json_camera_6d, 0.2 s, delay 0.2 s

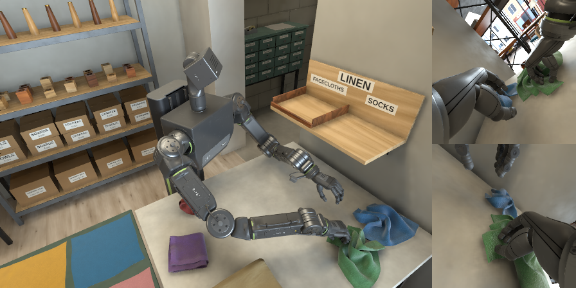R 450 347 970, 31 74 60, 93 -36 -3, 12, tips 13 28 104, 18 51 105, 3 53 105, -11 52 102, -23 53 92. L 453 220 1017, 39 88 27, -62 3 78, 36, tips 13 -15 104, 17 -64 105, 4 -64 105, -11 -64 102, -23 -66 92. Base. Camera 907, -8 -81 -58
{"right": {"position": [0.450, 0.347, 0.970], "rotation": [-0.188, -0.566, 0.803, 0.933, -0.359, -0.034], "gripper": 0.012, "thumb": [0.013, 0.028, 0.104], "index": [0.018, 0.051, 0.105], "middle": [0.003, 0.053, 0.105], "ring": [-0.011, 0.052, 0.102], "little": [-0.023, 0.053, 0.092]}, "left": {"position": [0.453, 0.220, 1.017], "rotation": [-0.683, 0.469, -0.560, -0.620, 0.033, 0.784], "gripper": 0.036, "thumb": [0.013, -0.015, 0.104], "index": [0.017, -0.064, 0.105], "middle": [0.004, -0.064, 0.105], "ring": [-0.011, -0.064, 0.102], "little": [-0.023, -0.066, 0.092]}, "base": [0.000, 0.000, 0.000]}

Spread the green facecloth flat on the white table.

{"right": {"position": [0.441, 0.339, 0.963], "rotation": [-0.188, -0.565, 0.803, 0.939, -0.344, -0.022], "gripper": 0.024, "thumb": [0.013, 0.022, 0.104], "index": [0.018, 0.057, 0.105], "middle": [0.003, 0.056, 0.105], "ring": [-0.011, 0.057, 0.102], "little": [-0.024, 0.059, 0.092]}, "left": {"position": [0.453, 0.220, 1.017], "rotation": [-0.683, 0.469, -0.560, -0.620, 0.033, 0.784], "gripper": 0.036, "thumb": [0.013, -0.014, 0.104], "index": [0.018, -0.065, 0.105], "middle": [0.004, -0.064, 0.106], "ring": [-0.011, -0.064, 0.102], "little": [-0.023, -0.067, 0.092]}, "base": [0.000, 0.000, 0.000]}
